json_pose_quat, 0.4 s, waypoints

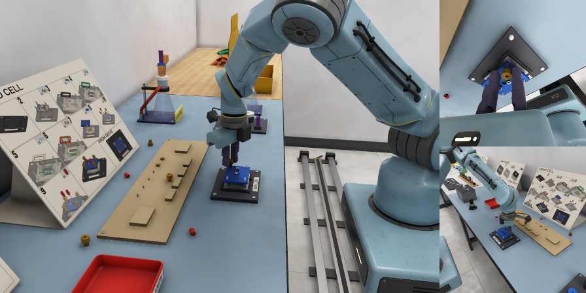R 466 -78 58, 0 -1 -100, -55 -84 0, 21. Base. Camera 382 765 459, 13 -91 -40, -99 -14 1
{"arm": {"position": [0.466, -0.078, 0.058], "rotation": [0.003, 0.958, -0.287, 0.002], "gripper": 0.021}, "base": [0.000, 0.000, 0.000]}

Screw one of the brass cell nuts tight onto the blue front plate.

{"arm": {"position": [0.474, -0.080, 0.059], "rotation": [0.002, 0.987, 0.160, 0.003]}}
